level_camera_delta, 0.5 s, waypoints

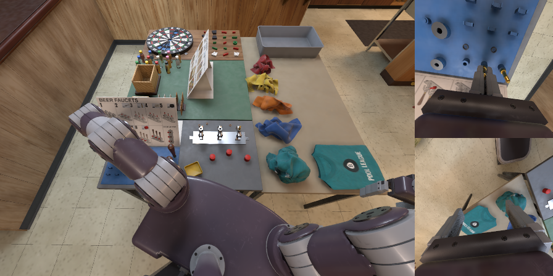R 554 560 97, 0 100 0, -91 0 42, 94. L -498 866 412, -1 100 0, -100 -1 1, 8. Base. Head 25 60. Camera 920, 0 87 50, 100 0 0

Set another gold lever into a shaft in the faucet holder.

R501500500500500500500 L620411522501500500499 B500500500
